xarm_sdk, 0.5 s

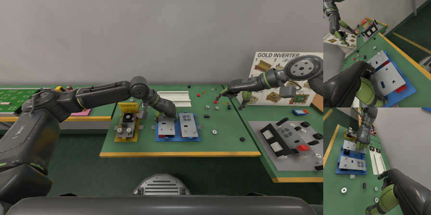R 422 -300 145, -1 0 -100, 57 82 0, 58, tips 15 -3 124, 15 97 125, 6 43 74, -9 40 66, -21 39 60. L 384 -25 56, 0 1 -100, 0 100 1, 48, tips 15 -3 124, 15 -87 125, 7 -44 70, -10 -40 63, -22 -40 57. Base. Head 0 50. Camera 99 -2 500, 64 0 -77, 0 -100 0
right.set_servo_cartesian([421.7, -300.4, 145.2, -179.8, -0.3, 145.2])
right.set_gripper_position(517)
right.move_thumb(14.8, -3.1, 124.2)
right.move_index(15.2, 97.4, 125.3)
right.move_middle(6.4, 43.1, 74.4)
right.move_ring(-9.5, 40.1, 65.5)
right.move_little(-21.0, 38.8, 59.6)
left.set_servo_cartesian([384.1, -25.3, 55.6, 179.3, -0.2, -179.8])
left.set_gripper_position(422)
left.move_thumb(15.0, -2.9, 124.1)
left.move_index(15.0, -87.3, 125.0)
left.move_middle(6.6, -43.8, 70.5)
left.move_ring(-10.1, -40.3, 62.8)
left.move_little(-21.7, -40.0, 56.8)
base.move(0.0, 0.0, 0.0)
head.move(-0.1, 50.0)

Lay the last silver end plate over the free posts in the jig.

right.set_servo_cartesian([421.5, -300.4, 145.4, -179.9, -0.3, 145.1])
right.set_gripper_position(516)
right.move_thumb(14.7, -3.2, 124.2)
right.move_index(15.2, 98.0, 125.2)
right.move_middle(6.5, 43.2, 73.6)
right.move_ring(-9.5, 40.3, 64.7)
right.move_little(-20.8, 38.7, 59.6)
left.set_servo_cartesian([384.9, -25.6, 52.9, 178.7, -2.9, -179.7])
left.set_gripper_position(291)
left.move_thumb(15.0, -6.0, 124.4)
left.move_index(15.1, -84.1, 125.1)
left.move_middle(6.6, -43.8, 70.4)
left.move_ring(-10.2, -40.4, 63.2)
left.move_little(-21.4, -40.0, 56.8)
base.move(0.0, -0.1, 0.0)
